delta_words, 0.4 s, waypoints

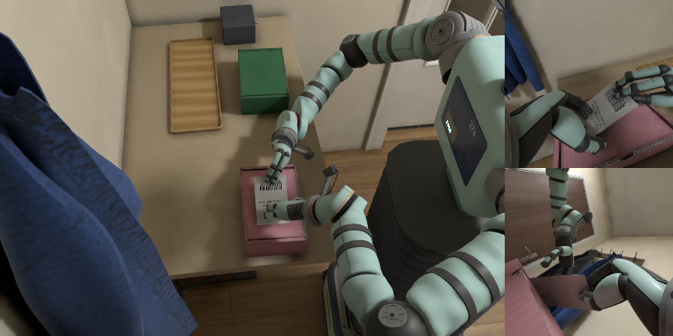R 38 897 627, -43 34 -83, 4 -92 -40, 0, tips 14 35 103, 19 42 104, 5 43 104. L 69 918 565, -4 82 57, 98 -8 18, 46, tips 13 -10 105, 18 -69 105, 4 -68 105. Base. Camera 1881, -1 80 59, 100 1 0

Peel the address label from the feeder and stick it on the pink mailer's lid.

R up 4 near 1t500499500i500501500m500501500 L down 12 cw 1 open 1t500500500i500500500m500500500 B500500500
